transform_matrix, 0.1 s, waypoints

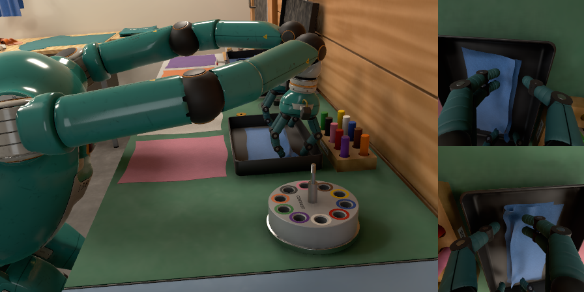R 642 -85 31, -14 2 -99, -99 8 14, 37, tips 0 -28 146, 12 26 147, -12 27 146. L 662 92 35, -12 2 -99, 99 -8 -12, 37, tips 0 28 145, 12 -27 147, -12 -27 147. Base. Camera 395 -927 433, 8 91 -40, 99 -12 -7
right matrix: -0.082 -0.987 -0.141 0.642 -0.997 0.080 0.015 -0.085 -0.004 0.142 -0.990 0.031; gripper: 0.037; thumb: 0.000 -0.028 0.146; index: 0.012 0.026 0.147; middle: -0.012 0.027 0.146
left matrix: 0.081 0.990 -0.117 0.662 0.997 -0.079 0.019 0.092 0.009 -0.119 -0.993 0.035; gripper: 0.037; thumb: 0.000 0.028 0.145; index: 0.012 -0.027 0.147; middle: -0.012 -0.027 0.147
base: 0.000 0.000 0.000

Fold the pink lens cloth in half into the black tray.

right matrix: -0.082 -0.994 -0.068 0.646 -0.997 0.081 0.011 -0.085 -0.005 0.069 -0.998 0.041; gripper: 0.039; thumb: 0.000 -0.029 0.146; index: 0.012 0.028 0.147; middle: -0.012 0.028 0.147
left matrix: 0.077 0.996 -0.047 0.665 0.997 -0.077 0.014 0.091 0.011 -0.048 -0.999 0.045; gripper: 0.040; thumb: 0.000 0.029 0.145; index: 0.012 -0.028 0.146; middle: -0.012 -0.028 0.147
base: 0.001 0.000 0.001
